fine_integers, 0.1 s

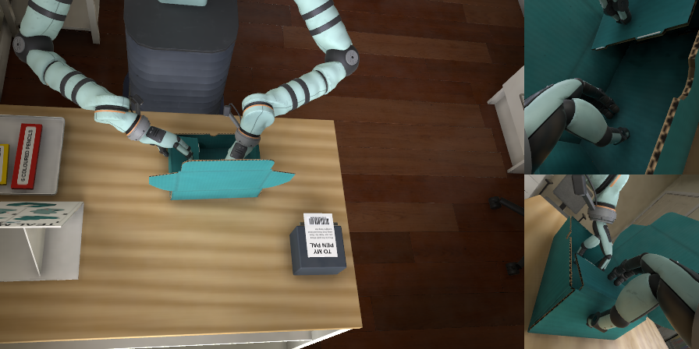R 496 -14 71, 19 40 -90, 38 81 44, 57, tips 13 4 104, 18 74 106, 3 74 105. L 513 122 16, 2 -1 -100, -90 43 -3, 25, tips 13 -21 105, 18 -58 105, 3 -58 105. Base. Camera 1066 -64 1221, -40 21 -89, 7 98 19
49580,-1389,7085,6388,28989,6715,5705,1254,437,10444,1791,7371,10554,348,7433,10500,51322,12212,1576,-16695,26472,-356,2461,1264,-2083,10471,1754,-5781,10495,329,-5827,10519,0,0,0

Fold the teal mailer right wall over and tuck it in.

49689,-1359,6966,6397,29008,6707,5568,1305,494,10453,1823,7458,10550,369,7373,10508,51283,12250,632,-16682,26450,-435,2572,1571,-1980,10464,1754,-5751,10517,332,-5835,10516,2,-6,-2
